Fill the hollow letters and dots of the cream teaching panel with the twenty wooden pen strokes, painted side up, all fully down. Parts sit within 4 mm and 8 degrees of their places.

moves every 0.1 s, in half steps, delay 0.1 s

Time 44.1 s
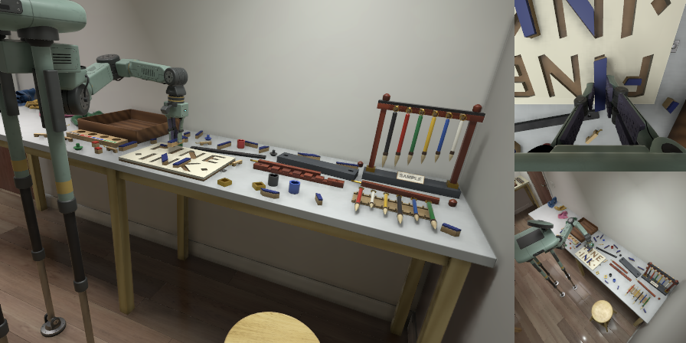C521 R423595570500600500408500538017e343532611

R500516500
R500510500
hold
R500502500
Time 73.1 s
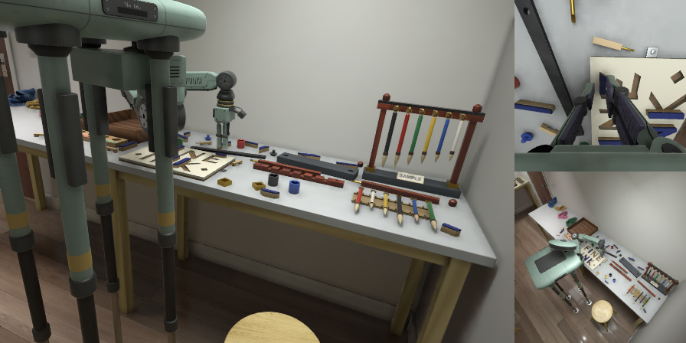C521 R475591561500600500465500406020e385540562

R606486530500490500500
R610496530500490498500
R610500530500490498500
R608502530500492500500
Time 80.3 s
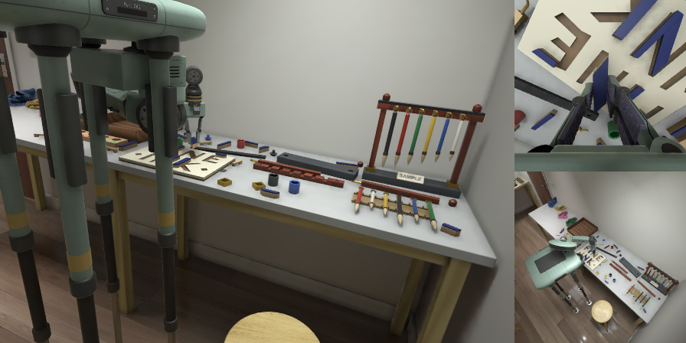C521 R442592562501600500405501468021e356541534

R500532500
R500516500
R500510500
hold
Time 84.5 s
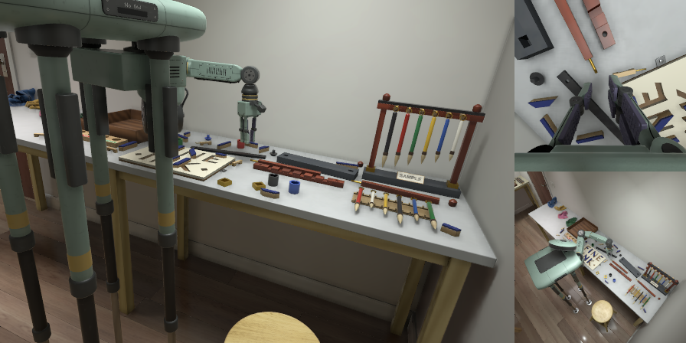C521 R501586563505600494427499432027e408525569

R611500504499480496500
R611500504499478496500
R609502504499478496500
R609502504499478496500
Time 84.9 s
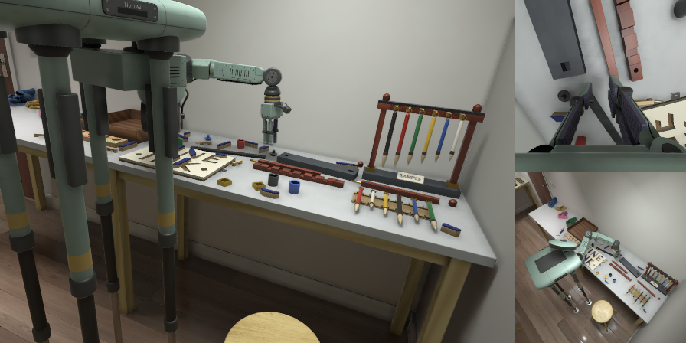C521 R524586564507599493438499422028e429525572

R609500506499480496500
R609500506499480494500
R609502506499478494500
R611502504501478496500
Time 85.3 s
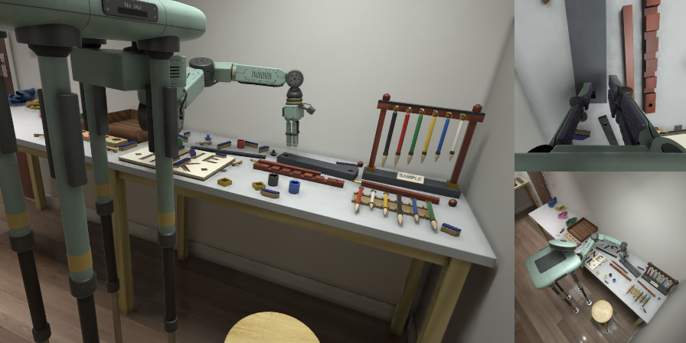C521 R548586565511599493450499413028e450526571

R613502505501478496500
R609502506501480494500
R607502507499480494500
R607504505499480494500
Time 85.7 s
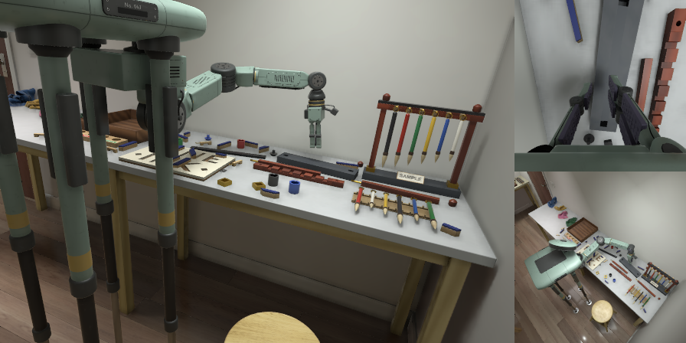C521 R571586565514599494464499407028e472529564

R605508505501480496500
R589518506501482496500
R558534506503488496500
R529540508503492496500
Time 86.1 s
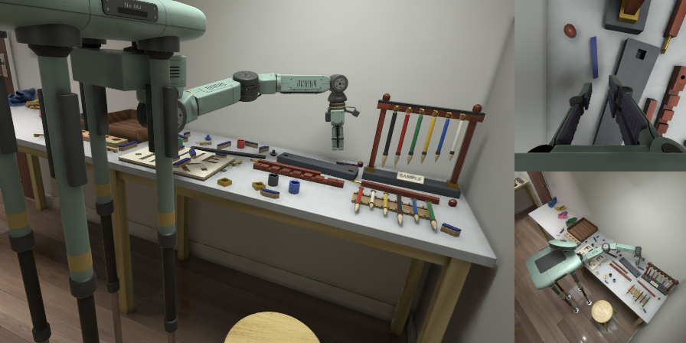C521 R592587565517598495477499403028e494535550

R511532506
R501522504
R497512504
R500508502
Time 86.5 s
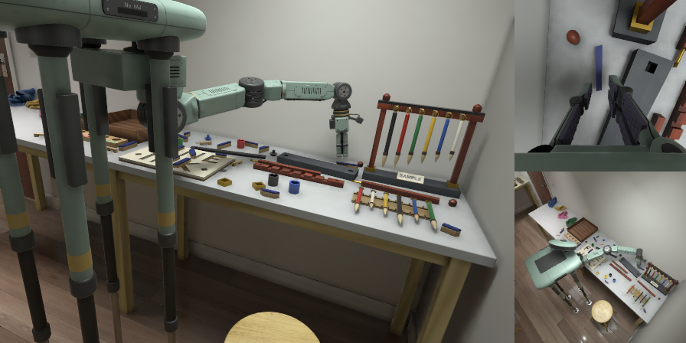C521 R596594566519598496481500402028e497539548

hold
R500502500
hold
hold
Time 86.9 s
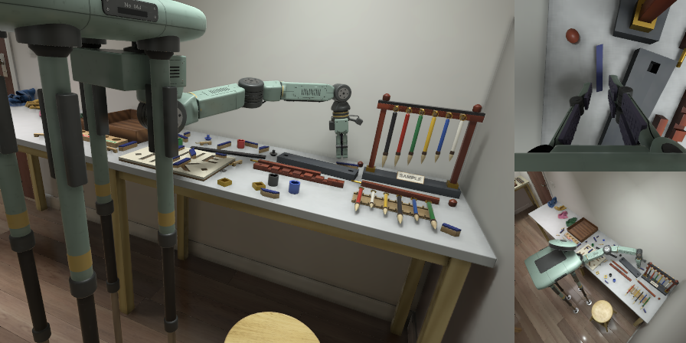C521 R596595566519598496481500402028e497539548

hold
R500510500
R502522502
R502534502
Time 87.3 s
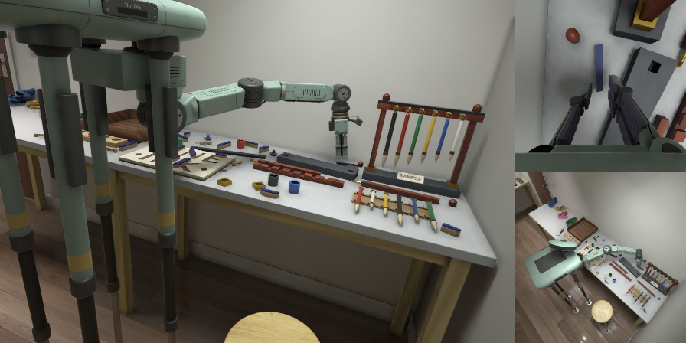C521 R596596566519598496481500402028e496539548

R500536500
R500530500
R500524500
hold
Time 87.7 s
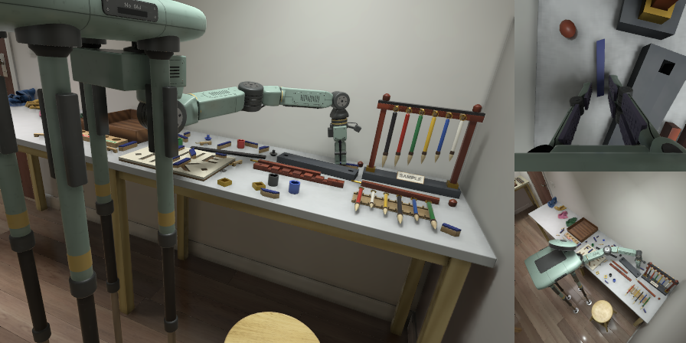C521 R596603567519598496481500402028e496543549

hold
hold
R500500500500500500472
hold
hold
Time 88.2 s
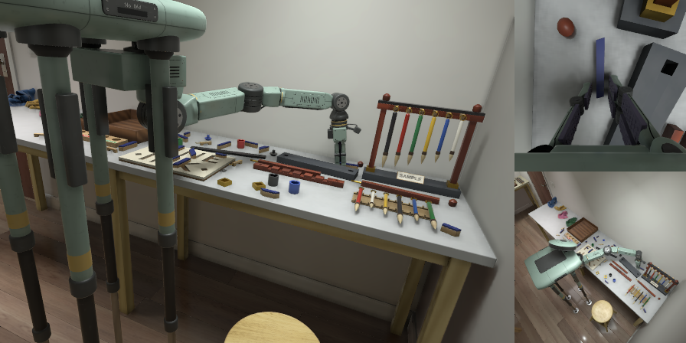C521 R596604567519598496481500402027e496543549

hold
hold
hold
hold
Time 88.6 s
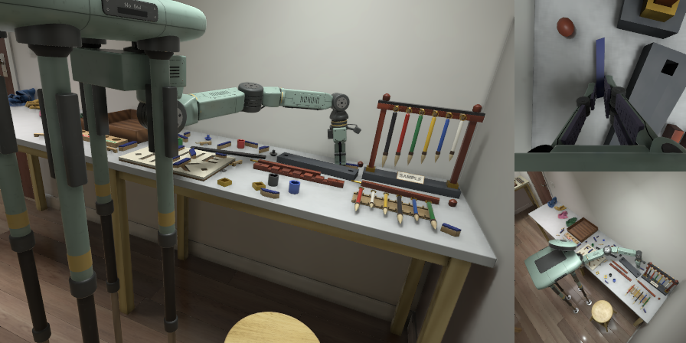C521 R596604567519598496481500402012e496543549

hold
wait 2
R500486500
R500470500500502500500
R498442500500506500500
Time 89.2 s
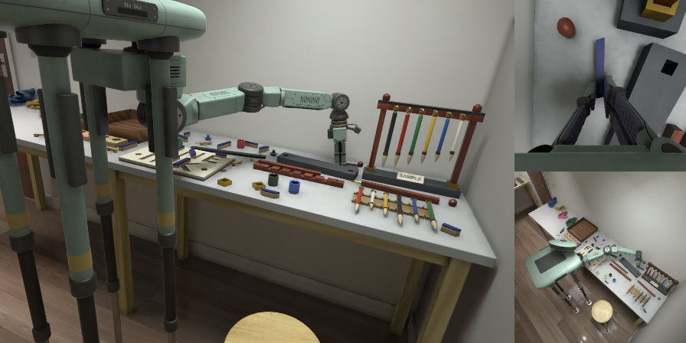C521 R596603567519598496481500402012e496543549

R490420500500512500500
R461414500500524500500
R431428500500534500500
R406458501500536502500
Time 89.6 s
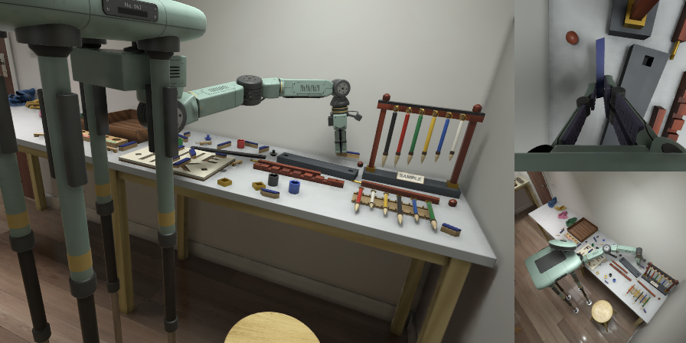C521 R593588566519598495471501404012e493536551

R392482501498538502500
R382498500498540502500
R384500501498538502500
R382502500498538502500
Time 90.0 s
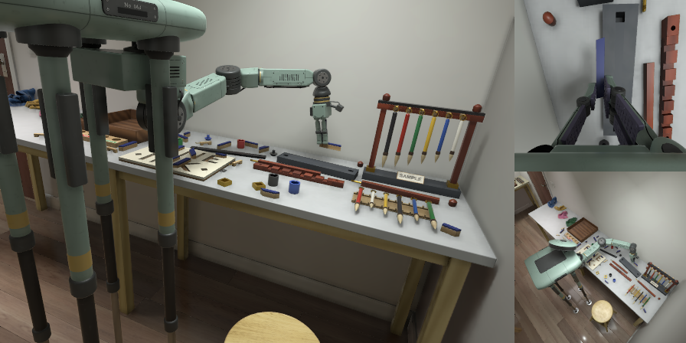C521 R572582566517598491447501415012e472530564

R382502500498538502500
R382502500500538502500e397494526
R384502499500538502500
R384502499500538502500
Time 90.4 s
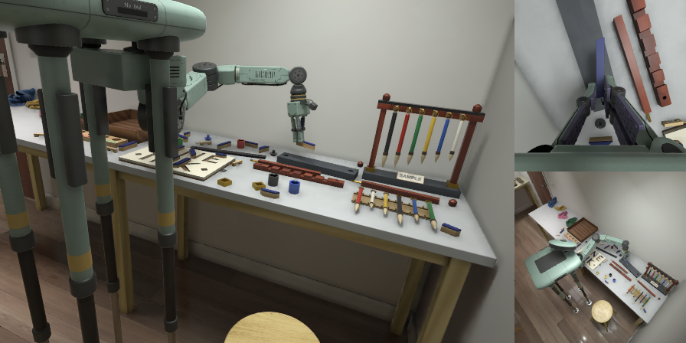C521 R548583566514598487426501432012e449530572

R384502501497538504500
R385502501497538504500
R384502501498540502500
R384502499500538502500
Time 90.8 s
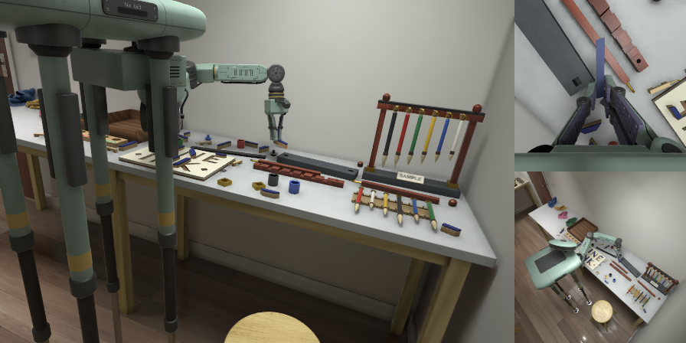C521 R523583566509598484411501455012e428531574

R384500499500538502500
R385502501498538502500
R384502501498538502500
R384502501498538502500
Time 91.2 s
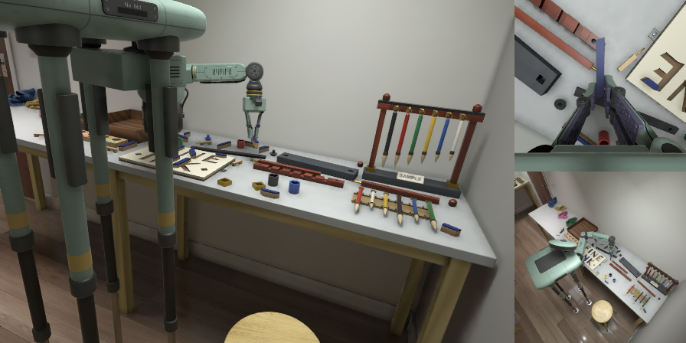C521 R499583566504598482402501481012e407534571

R384500501500538502500e408512463
R385500501500538502500e408486451
R384502501500538502500e410482443
R386510499500538502500e413476435
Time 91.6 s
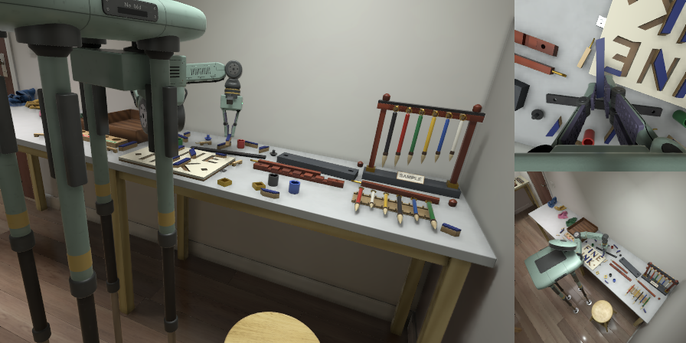C521 R475583566499598482400501508012e388536563

R396522499498536502500e424492440
R425538499498530502500
R457550501500522500500
R484544501
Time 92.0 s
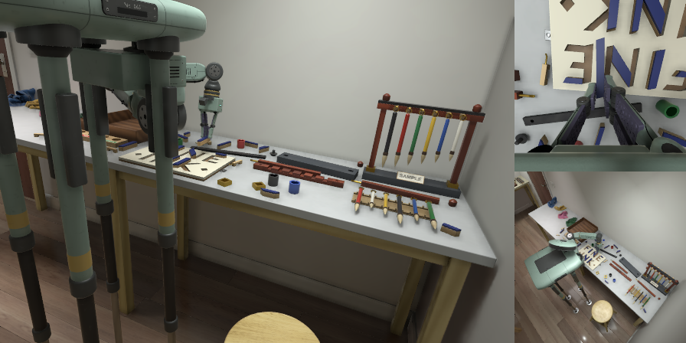C521 R454587566494598482406501533012e372535551

R496530499500504502500
R500516500
R502510502
hold
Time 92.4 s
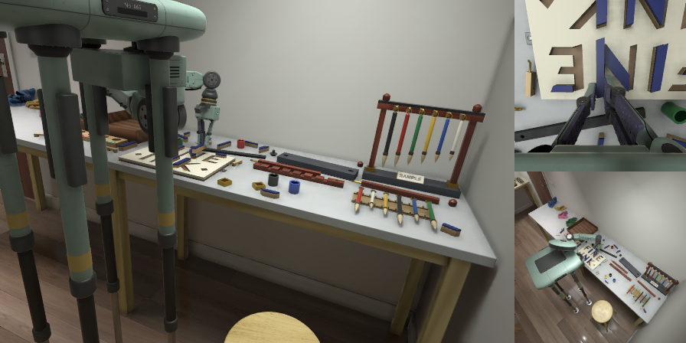C521 R452594566492598482408500538012e371539551

R500502500
hold
hold
R498504498
R498508498
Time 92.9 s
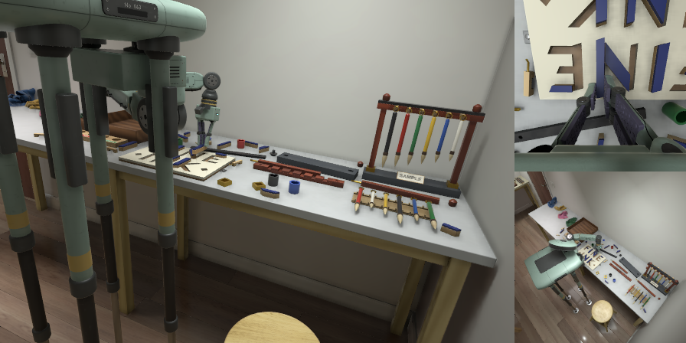C521 R452595566492598482407500538012e370540551

R498514498
R500516500
R498516502
R498512502
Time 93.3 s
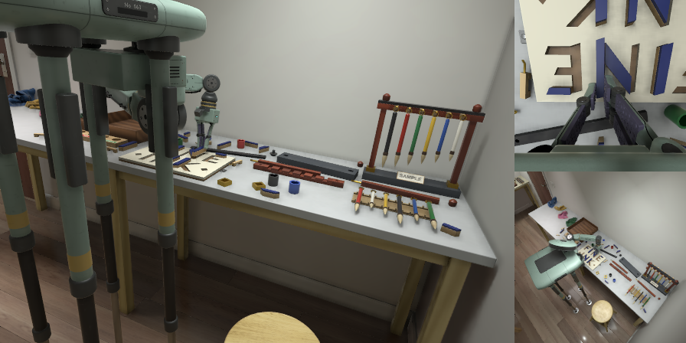C521 R452597566492598482407500538012e370541551

R498510500
R498508500
R500506500
R500506500
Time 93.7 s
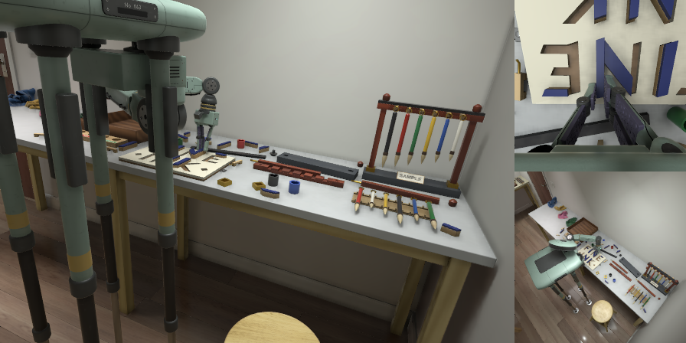C521 R452600566493598482407500538012e370542551

R500508500
R500510500
R500508500
R500506500
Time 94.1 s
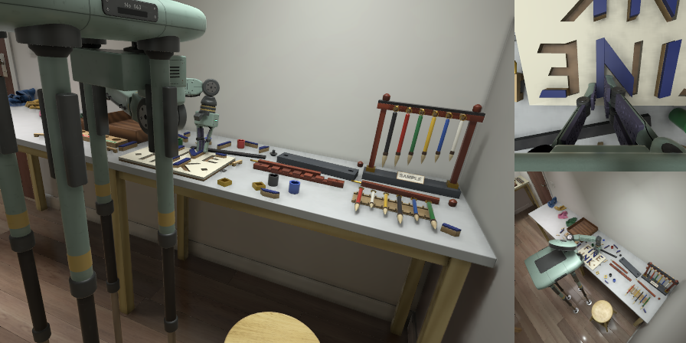C521 R452601566493598482407500538012e370543551

hold
hold
R500502500500500498510
R500502500500500498506
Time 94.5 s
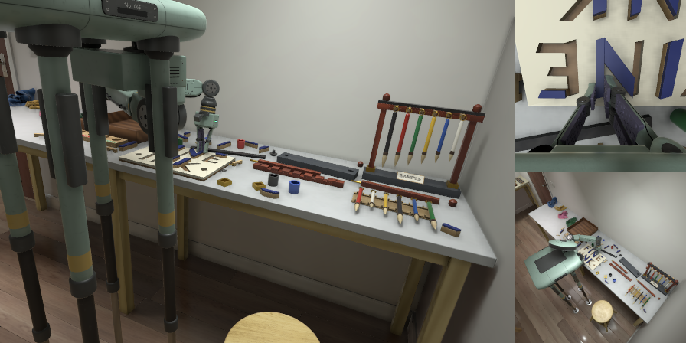C521 R452602566493598482407500538012e370543551

hold
hold
R500496500
R500486500
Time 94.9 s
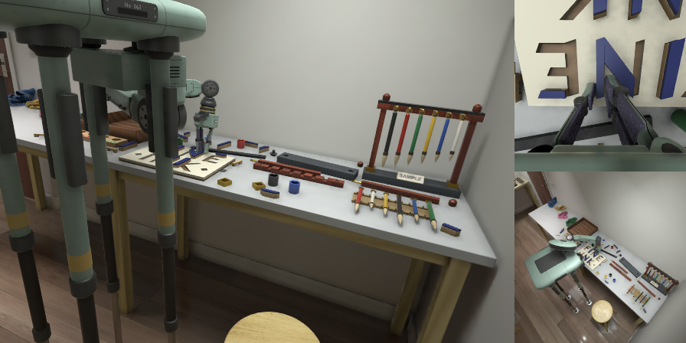C521 R452602566493598482407501538018e369544550

R500470500
R500452500
R500444500500500502509
R500446500e505454495
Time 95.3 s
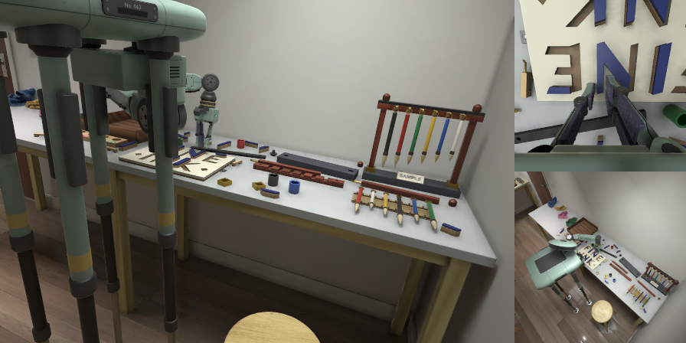C521 R452595566493598482407501538018e369541550

R500456500e504448491
R500470500e502458490
R500486500e502472492
R500496500
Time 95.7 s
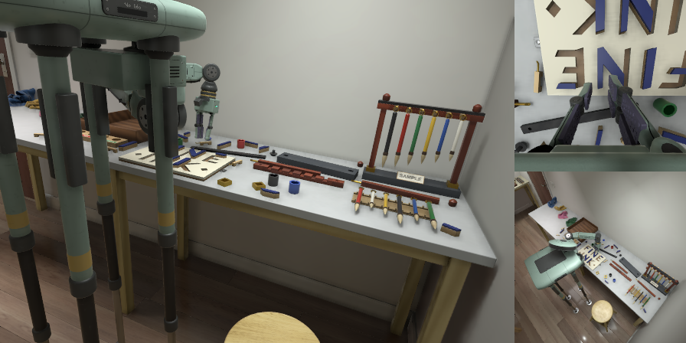C521 R452587566493598482407500538027e370532549

hold
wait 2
B500500495
B500500486
B500499475
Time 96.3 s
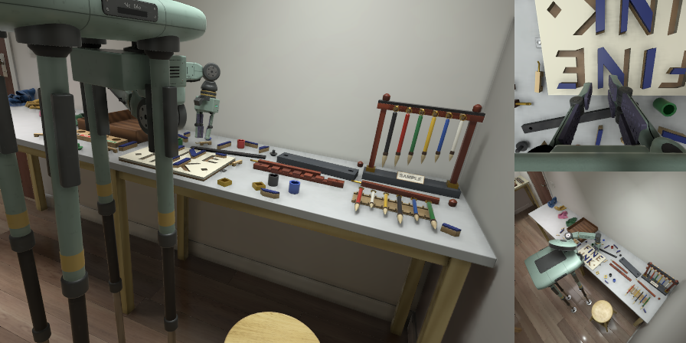C521 R452586566493598482408500538027e371530548

B500499465
B501500456
B501500446
B501500440
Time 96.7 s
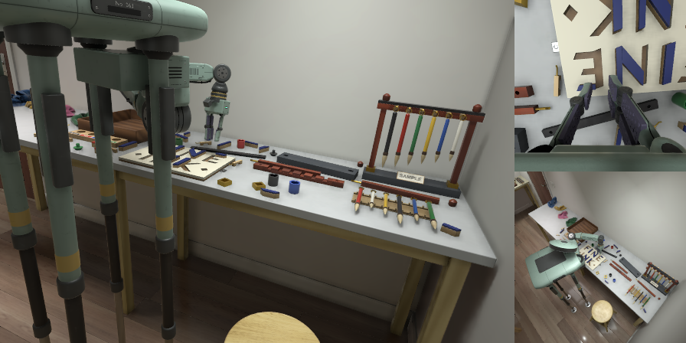C521 R464586560491598483412500547027e382530551

B500499433
R500498500 B500499429
B500499423
B501500421
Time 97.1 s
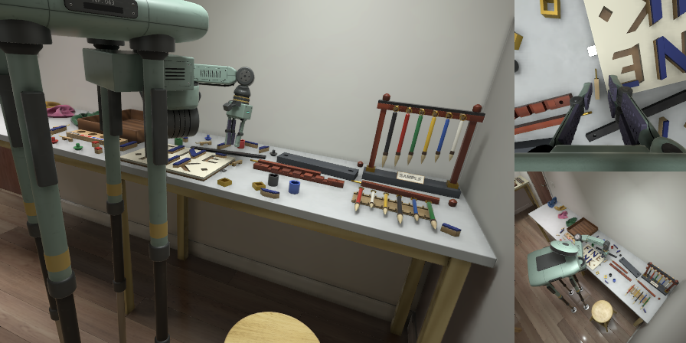C521 R487586546488598485422500563027e404530553

B501500421
B501500419
B500499423
B500499427
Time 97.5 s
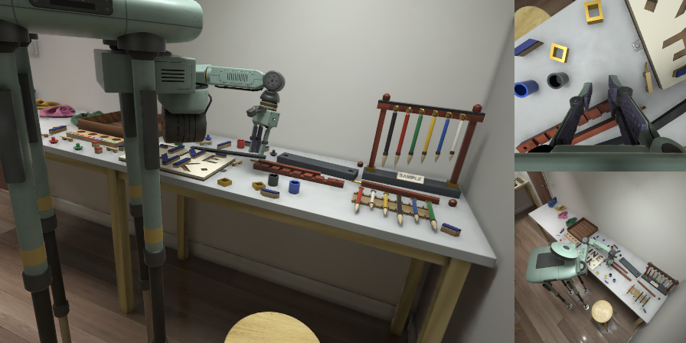C521 R510586524484598488439500579027e431530549

B500499429
B501500435
B501500442
B500500451
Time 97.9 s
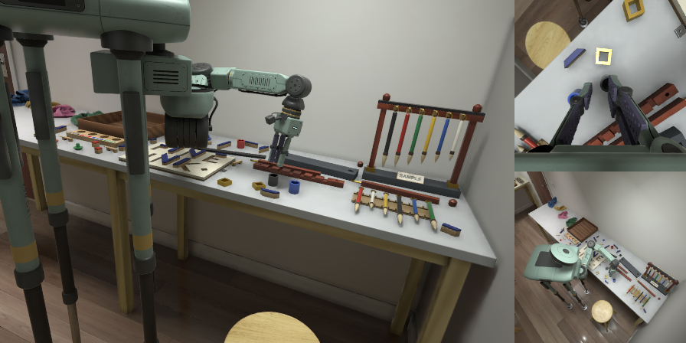C521 R526586500482598492457500590027e454530541

B500500459
B500500469
B500500479
B500500490
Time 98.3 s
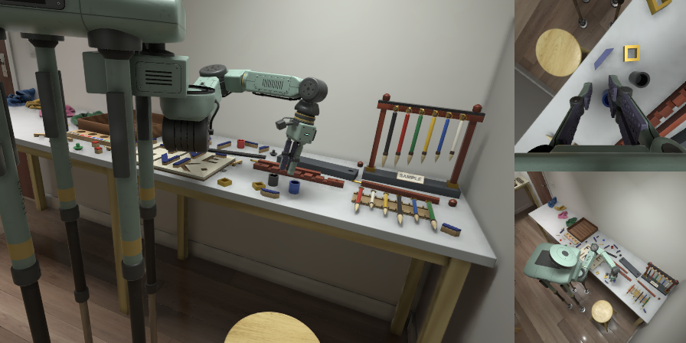C521 R532586484481598494468500595027e466530534

hold
hold
hold
hold
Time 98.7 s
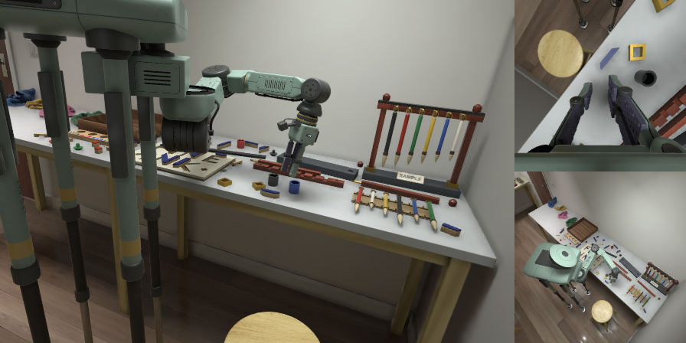C521 R533586482481598494470500595027e468530533

R509500496500496500500
R522500492500490500500
R540500486500482500500
R553500480500474502500
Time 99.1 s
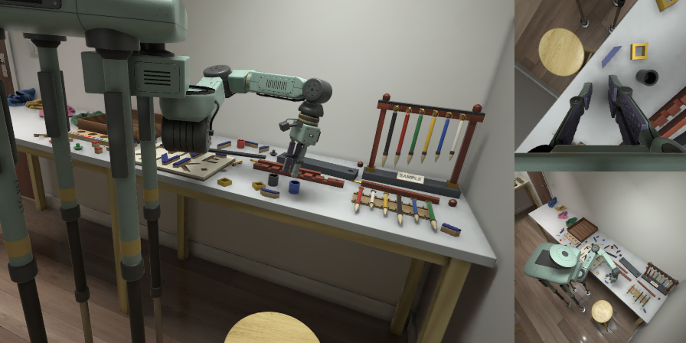C521 R535586481482598494467500594027e470529533

R564500476500468502500
R571500474500464500500
R573500474500462500500
R573500472498462500500
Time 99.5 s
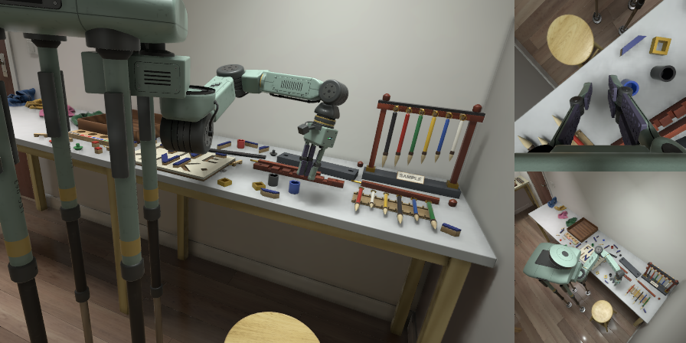C521 R548586477482598489447499585027e482528530

R573500472498462500500
R573500474498462500500e552490476
R573500474500462500500
R573500474500462500500
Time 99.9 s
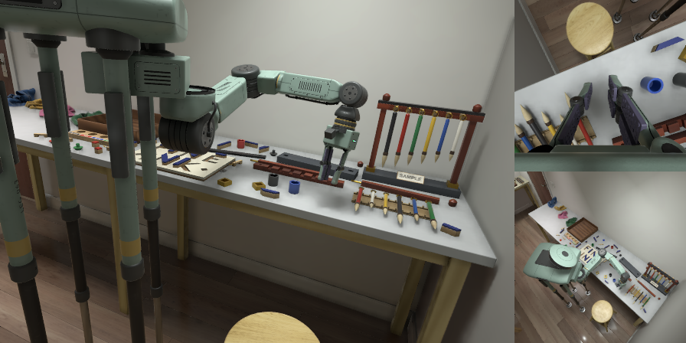C521 R564586471485598484426500567027e494527525

R573500474498462500500
R573500474498462500500
R573500474498462498500
R573500474498462498500
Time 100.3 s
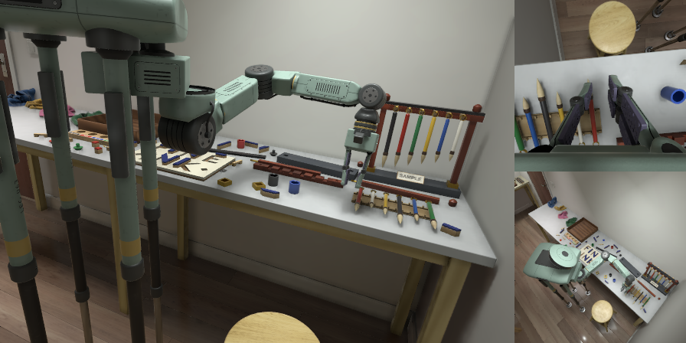C521 R579586466489597479410499544027e505526519

R573500474498462500500
R575500474498462500500
R575500472500462498500
R573500474500462498500
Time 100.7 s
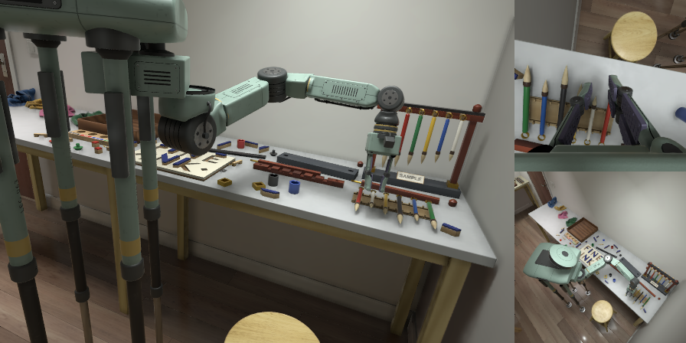C521 R595586460495597476401499517027e515527512

R573498474498462498500
R575500474498462498500
R575500474498462498500
R575500472498462498500
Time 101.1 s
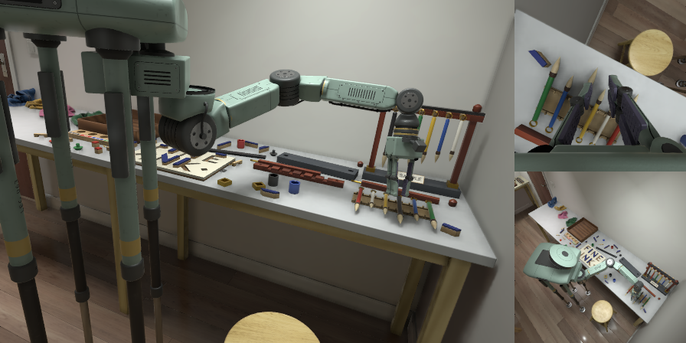C521 R610586455502597475401499490027e525528503

R573500474498462498500
R573500474498462498500
R573502474500462498500
R573502474500462498500
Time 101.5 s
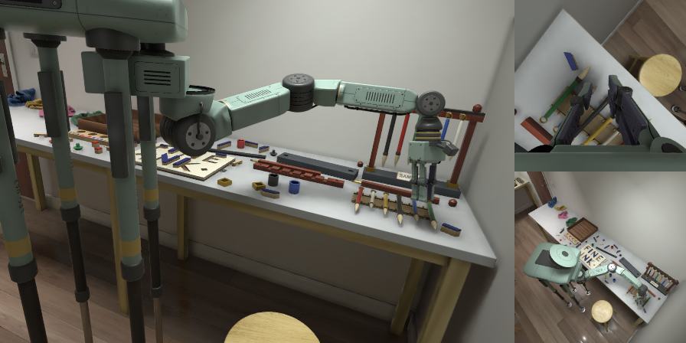C521 R626586449509596475407500463027e534530492

R570504475498464498500
R566508479498466498500
R550524484500472498500
R533536488500480498500
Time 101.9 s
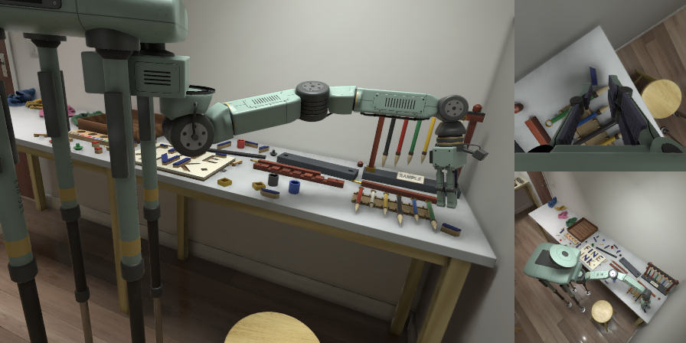C521 R640587444516596478420499440027e542533477

R517534495500490498500
R506526499
R500516500
R500508502
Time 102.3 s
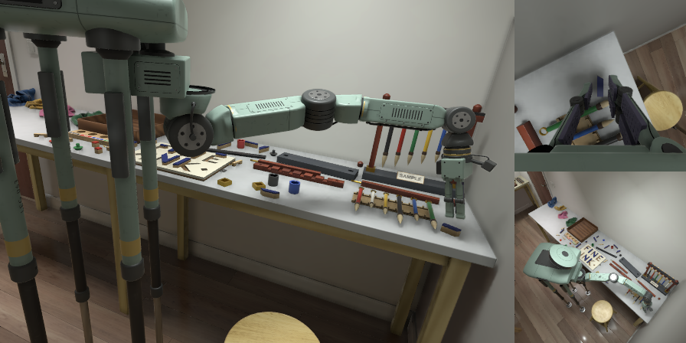C521 R645593442518596480426500433027e545537472

R500504500
hold
hold
hold
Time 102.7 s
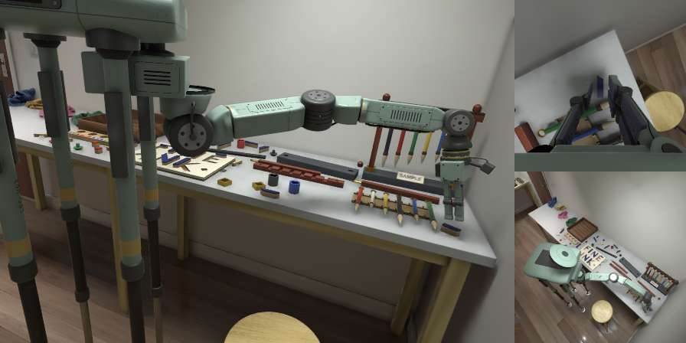C521 R645594442519596480426500433027e545538472

R500510500
R502522500
R502534500
R502536500
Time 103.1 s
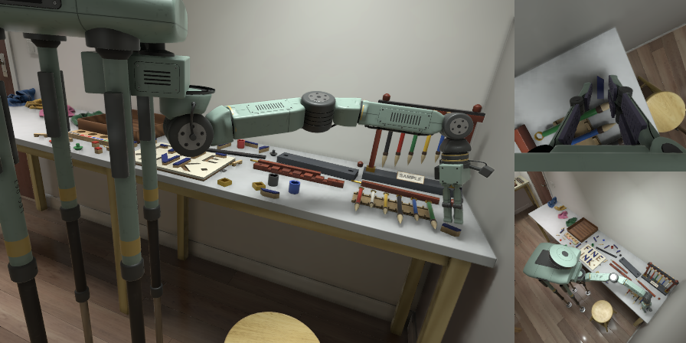C521 R645598443519596480426500433027e545539473

R500530500
R500524500
hold
R500504500
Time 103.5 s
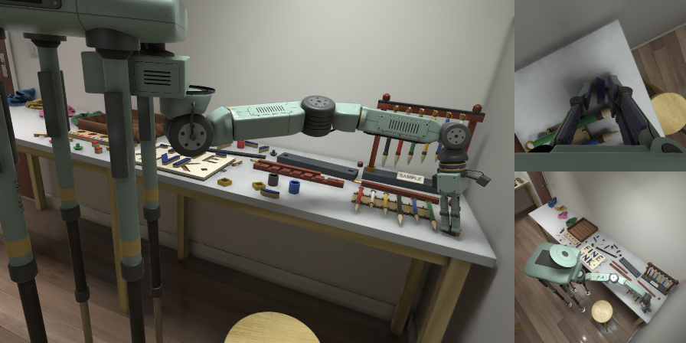C521 R645604443519596480426500433027e545542473

hold
R500500500500500500473
hold
hold
hold
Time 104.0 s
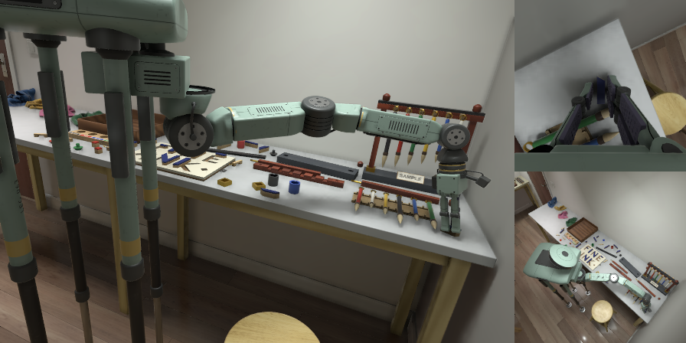C521 R645604443519596480426500433020e545542473

hold
hold
hold
hold
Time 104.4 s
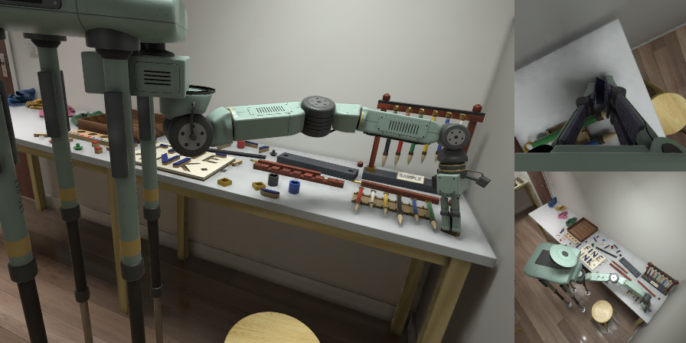C521 R645604443519596480426500433013e545542473

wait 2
R500486500
R500468500
R498440500
R492420500
